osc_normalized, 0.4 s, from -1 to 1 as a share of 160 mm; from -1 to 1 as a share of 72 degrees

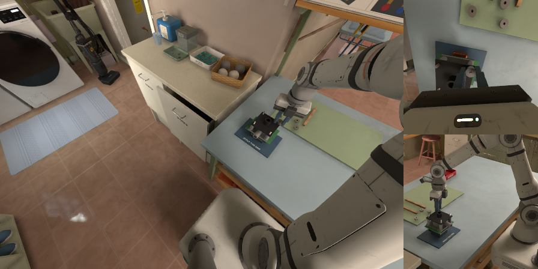R 481 215 127, 0 0 -100, 28 -96 0, 22. Base. Camera -27 197 626, 38 37 -85, 69 -72 0

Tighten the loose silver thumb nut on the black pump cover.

[0.010, -0.002, 0.029, -0.003, -0.006, 0.059, 0.70, 0.000, 0.000, 0.000]
